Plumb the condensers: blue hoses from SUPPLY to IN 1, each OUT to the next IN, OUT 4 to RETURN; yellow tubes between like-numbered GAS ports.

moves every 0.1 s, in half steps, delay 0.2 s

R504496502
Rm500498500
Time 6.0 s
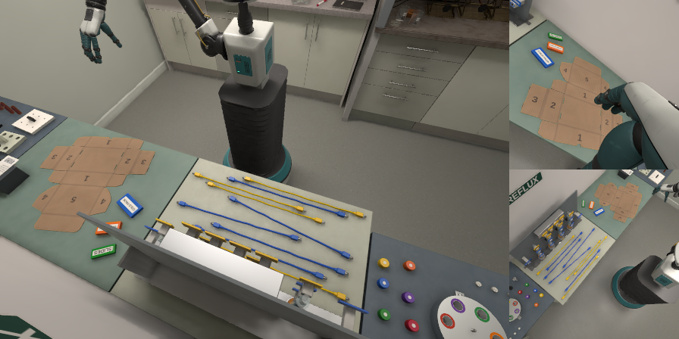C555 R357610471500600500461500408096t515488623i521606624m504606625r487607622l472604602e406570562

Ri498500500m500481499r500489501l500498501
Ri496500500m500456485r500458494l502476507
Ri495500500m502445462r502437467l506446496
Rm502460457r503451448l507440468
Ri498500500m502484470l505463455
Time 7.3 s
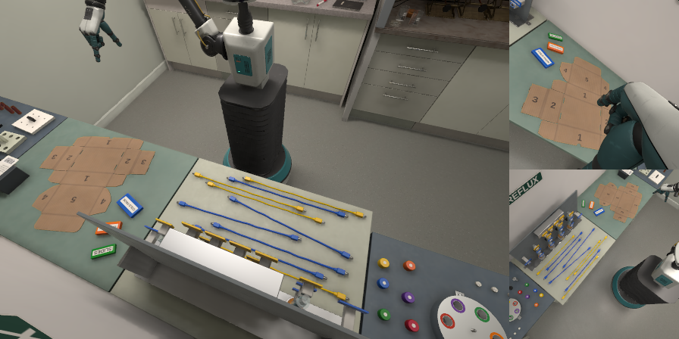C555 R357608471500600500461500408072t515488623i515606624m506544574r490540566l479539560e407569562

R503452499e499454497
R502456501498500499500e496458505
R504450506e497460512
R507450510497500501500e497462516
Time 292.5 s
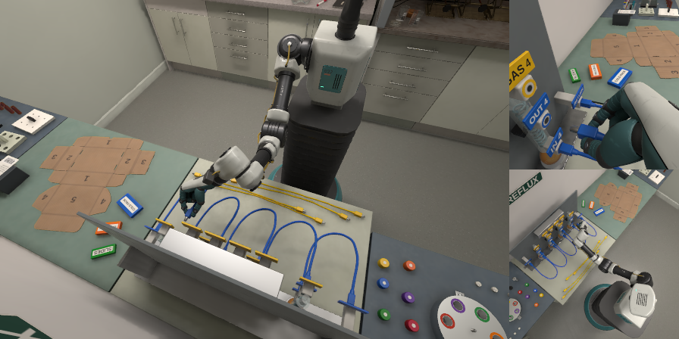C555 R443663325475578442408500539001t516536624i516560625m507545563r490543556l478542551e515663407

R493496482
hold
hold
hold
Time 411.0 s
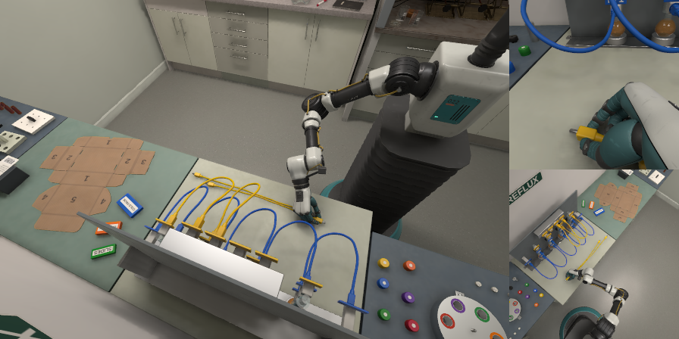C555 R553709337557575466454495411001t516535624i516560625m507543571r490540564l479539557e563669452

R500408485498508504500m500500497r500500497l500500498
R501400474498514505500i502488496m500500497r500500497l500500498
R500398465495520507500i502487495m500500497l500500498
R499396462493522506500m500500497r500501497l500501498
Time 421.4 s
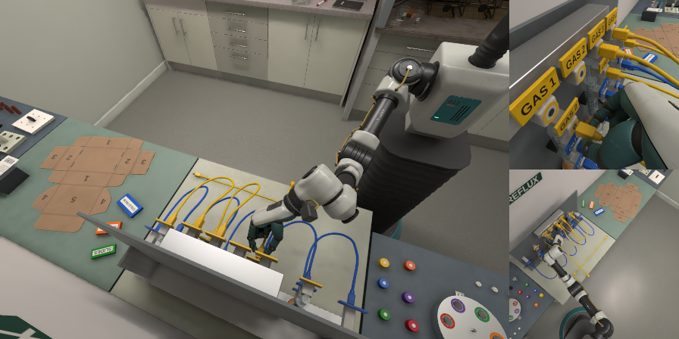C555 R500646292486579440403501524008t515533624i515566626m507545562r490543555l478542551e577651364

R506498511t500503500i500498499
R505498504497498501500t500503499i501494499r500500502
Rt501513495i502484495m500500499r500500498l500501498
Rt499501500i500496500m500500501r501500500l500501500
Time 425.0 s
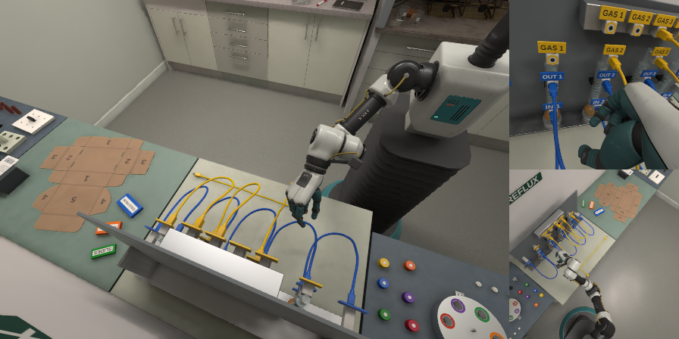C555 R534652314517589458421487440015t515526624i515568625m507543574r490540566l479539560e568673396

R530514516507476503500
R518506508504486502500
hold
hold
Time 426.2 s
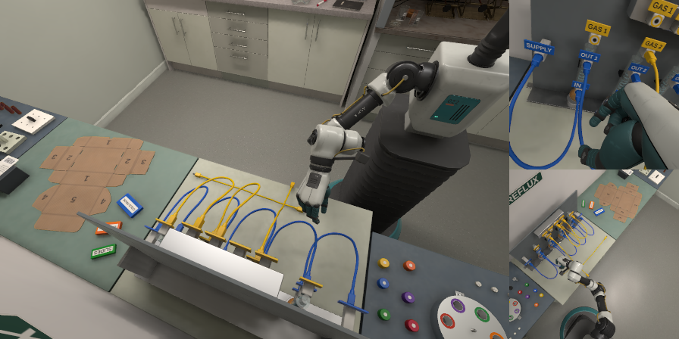C555 R542657319522593470439489421015t515526624i515568625m507543574r490540566l479539560e564673406

B489477518
B487474521
B486471523
B485468525
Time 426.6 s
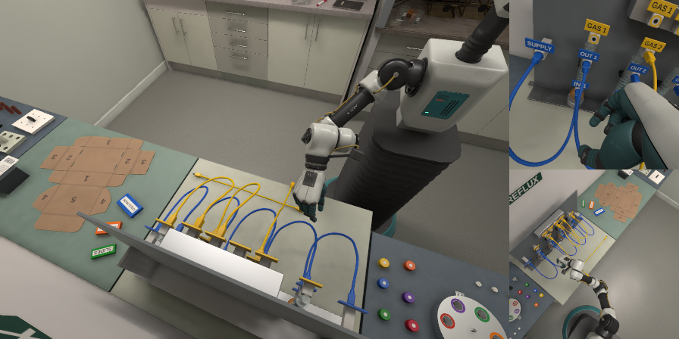C555 R540657320523593471443489419015t515526624i515568626m507543574r490540566l479539560e558673408

B484464528
B482462530
B481460532
B481458533
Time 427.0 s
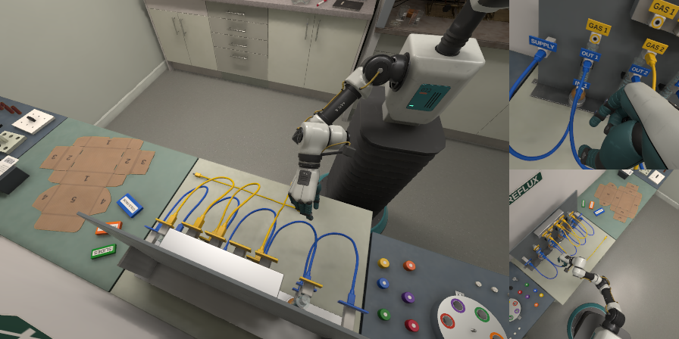C555 R537657322526593473449489415015t515526624i515568625m507543574r490540566l479539560e549673411

B481457534
R503498499502500501500 B480456534
B480456535
R504496502500500500500 B480456535
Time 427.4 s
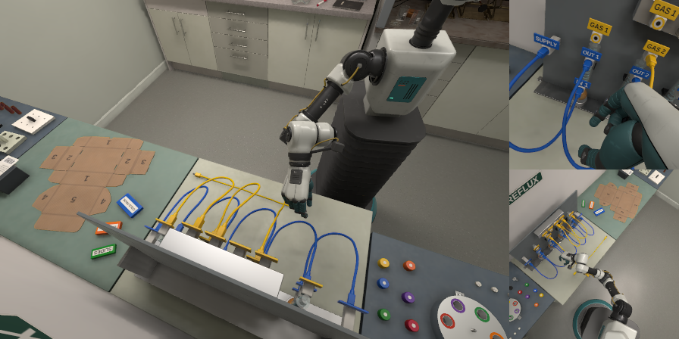C555 R533657324528593475458489410015t515526624i515568625m507543574r490540566l479539560e536673413

B480456535
B480458533
B480459532
B481460531
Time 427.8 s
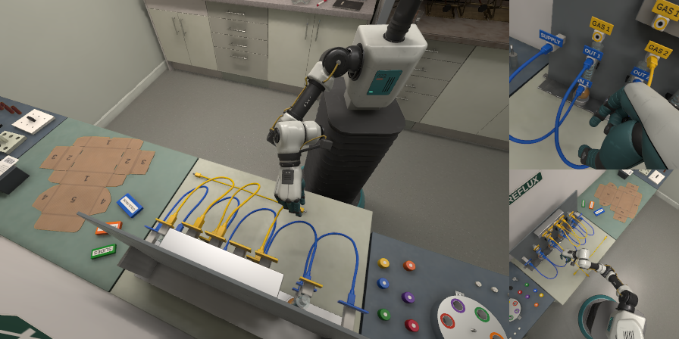C555 R529657325531593479468489406015t515526624i515568625m507543574r490540566l479539560e523674414

B483462530
B484465528
B485467526
B486470523
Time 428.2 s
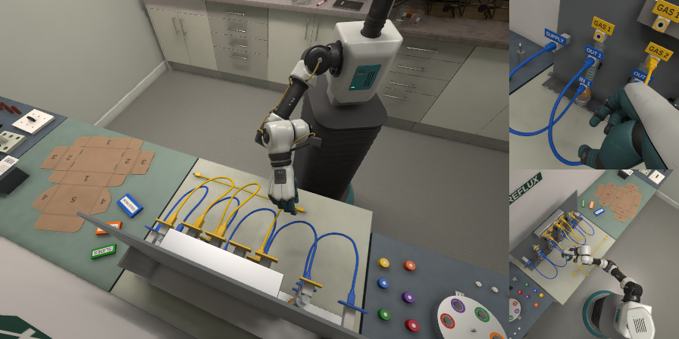C555 R524657326532593482477489403015t515526624i515568625m507543574r490540566l479539560e511674414

B488474521
B489478518
B491482515
B493486511
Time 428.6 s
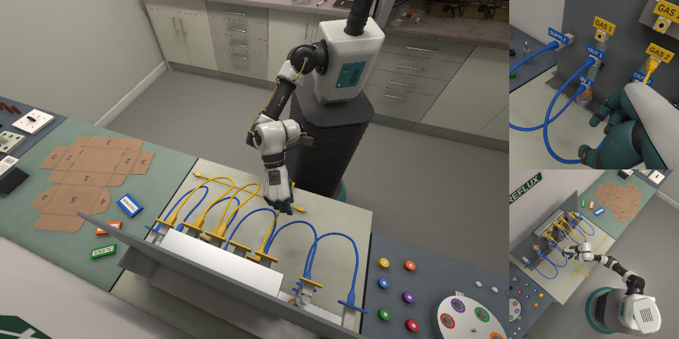C555 R521657327534593484483489402015t515526624i515568625m507543574r490540566l479539560e501674413

B495490508
B497494505
hold
hold
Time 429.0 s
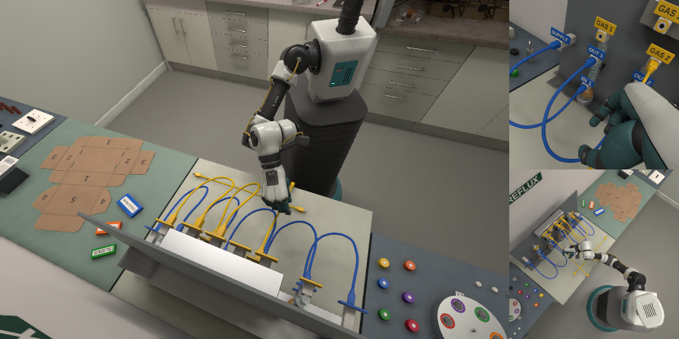C555 R520657327534593485486489402015t515526624i515568626m507543574r490540566l479539560e497674412

R509504509501492503500
R513514519502482505500
R517526531501470507500
R521536542502460510500
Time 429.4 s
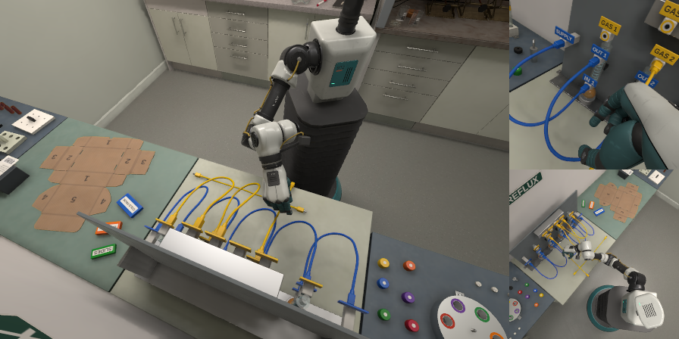C555 R522658328533593487491490401015t515526624i515568626m507543574r490540566l479539560e496674412

R524542554504450511500
R527550562507446510500
R526554570507442510500
R522556573508442508500
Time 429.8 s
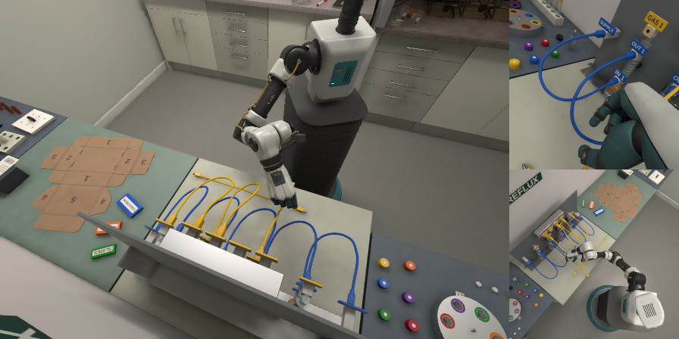C555 R525667338528596499523493403015t515526624i515568626m507543574r490540566l479539560e488673420

R519556576507442505500
R515560579507442503500
R510560581506442501500
R508556576505446498500
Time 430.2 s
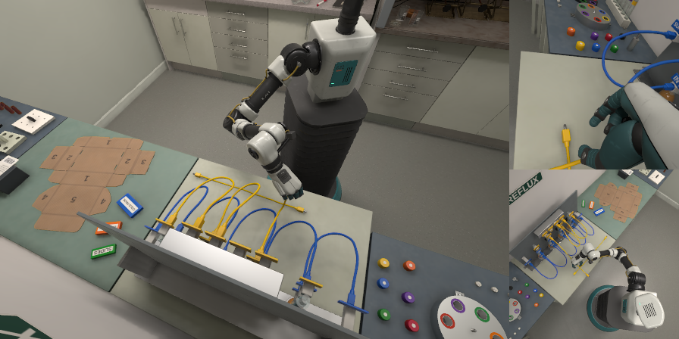C555 R529680354520597515561499421015t515526624i515568625m507543574r490540566l479539560e477669430

R506546566502454496500
R505536553501462498500
R504524535501474498500
R503512519501486498500
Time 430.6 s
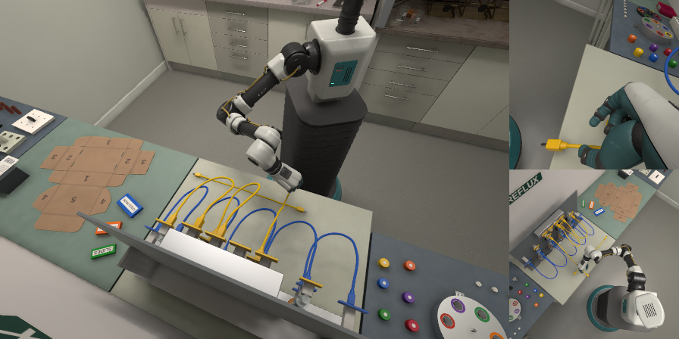C555 R530692369514596523586500449015t515526624i515568625m507543574r490540566l479539560e471665439

R500504509
hold
hold
hold
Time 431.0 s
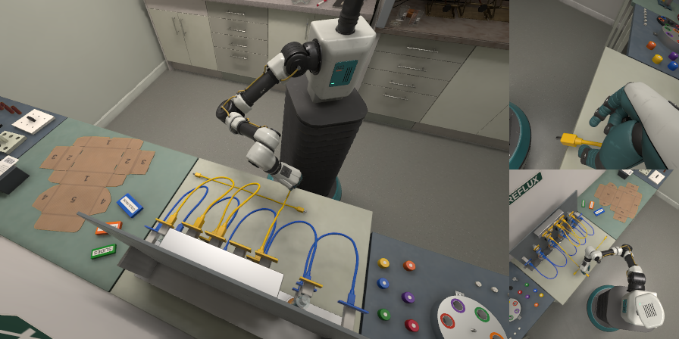C555 R530695373512596525590500457015t515526624i515568625m507543574r490540566l479539560e470665441

hold
hold
R503498499
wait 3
R509512509497496503500
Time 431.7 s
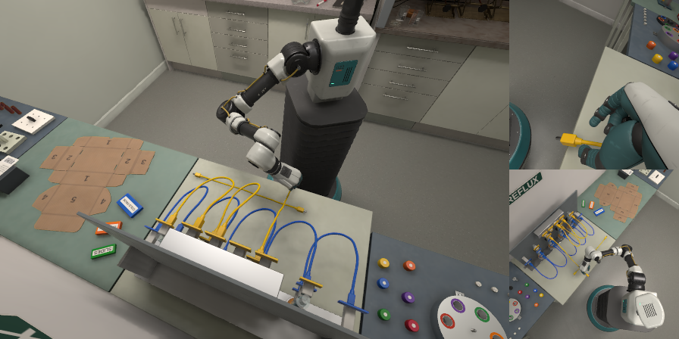C555 R530695373512596525590500457015t515526624i515568625m507543574r490540566l479539560e470665441

R520528515496494505500
R523542523496492505500
R520546524494494504500
R511540516497496503500
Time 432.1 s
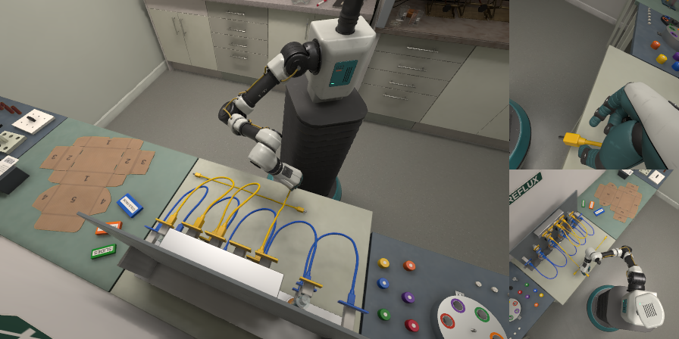C555 R532698374510597524591500459015t515526624i515568625m507543574r490540566l479539560e473669442

R504530502
R499522493
R498514490i500499500
R499506493t501506499i501493499m500500499r500500499l500500499
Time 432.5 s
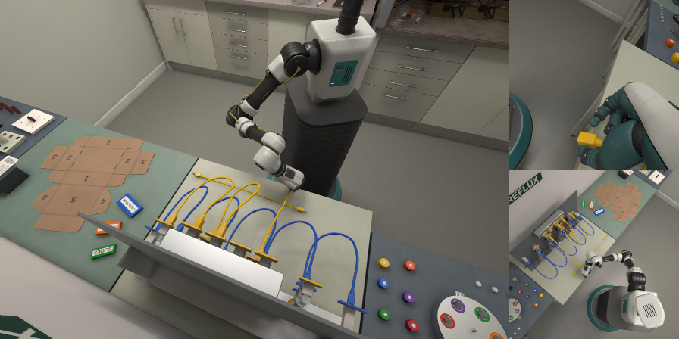C555 R534707377507597522593501462015t515526624i515568625m507543574r490540566l479539560e479677446

R501504498t500504500i500495500m499500500r500501500l501500500
Rt500503500i500496500
R503500503t500502501i500497501
Rt500503500i500495500
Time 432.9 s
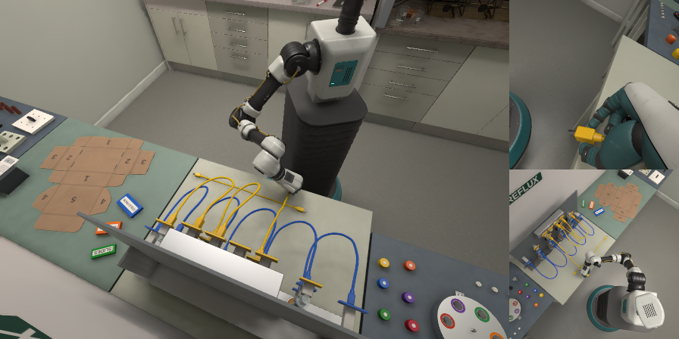C555 R533710376508597522593501462009t515529624i516563625m506543574r490540566l479539559e482679446

Rt500504500i500494500
Rt500505500i501493500
Rt500508498i501491497m501500499r500500499l500500499
R502496501t502521493i504479491m501500497r500500497l500500497
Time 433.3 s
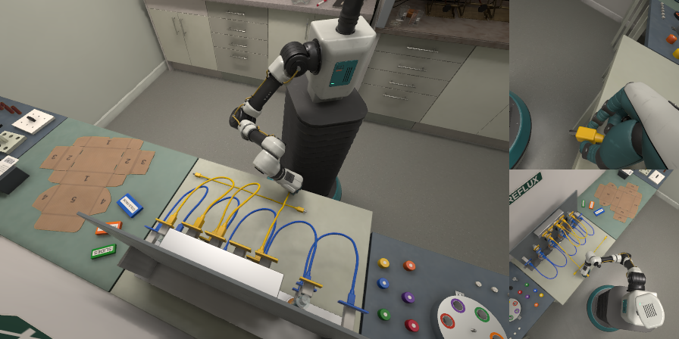C555 R533710376508597522593501462005t515531624i516560626m506543574r490541566l479539560e482680446

R502480501t503531487i506469484
R503458499t504532486i506469484m500500497r500500497l500500497
R504436495500504500500t503524491i503476489m500500497r500500497
R505420489500510500500t502516495i502484494m500500497l501500498
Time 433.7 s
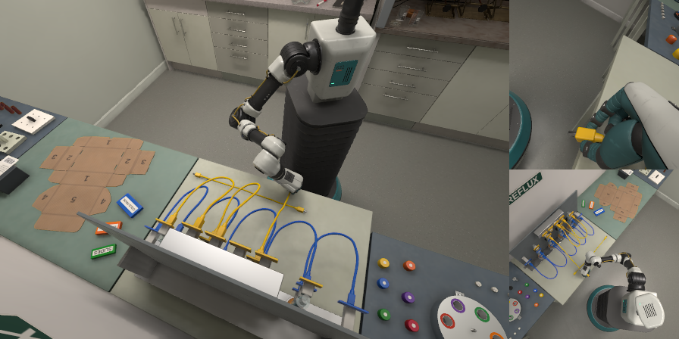C555 R533708376507597522593501462002t515533624i517558626m507543572r490541564l479540557e481679445

R507414468498524499500t502515495m500500497r500500497l501501498
R510414448498538499500m500500497l500501498
R510416432499550497500t502518494i503481493m500500497r500501497l500500498
R509416425498558495500t503521492i504478491m500500497l500500498
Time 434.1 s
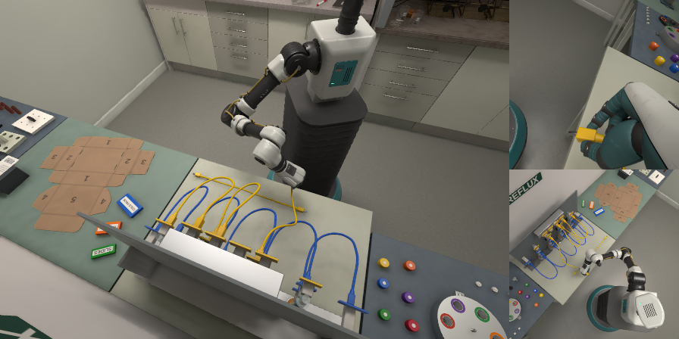C555 R534693373509597520589501454003t514533624i516558626m507544568r490540561l479540555e474670440

R503414423494560493500t503524491i505475489m500500497r500501498l500501498
R502414426492558492500t503527489i505473487m500501498r499501498
R497410429491560490500t504530488i506470485m500501498l500501499
R495412432490558487500t504531487i506469484r500501499
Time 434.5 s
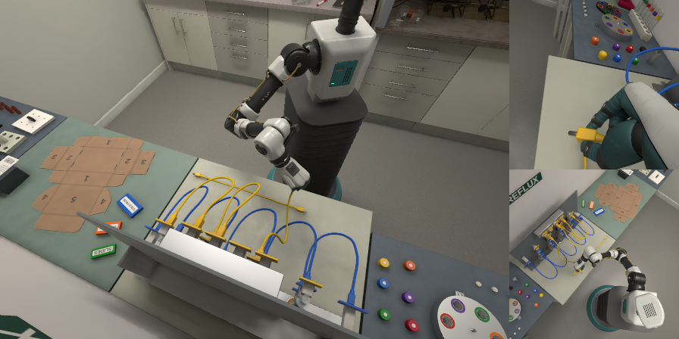C555 R535676357519597513564497423003t514533624i516558626m507544565r490541558l479541552e479671430

R492416440491556485500r500501499
R488418442489558484500
R485422450490556483500
R483426453490556483500
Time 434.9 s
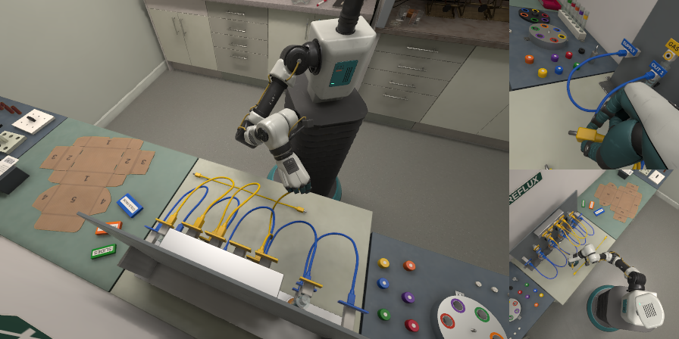C555 R534657341531595496525488404003t514533624i516558626m507545563r490542556l478542551e492674417

R479432458491556481500
R479438464494556480500
R474444469494556480500
R473452473494556480500
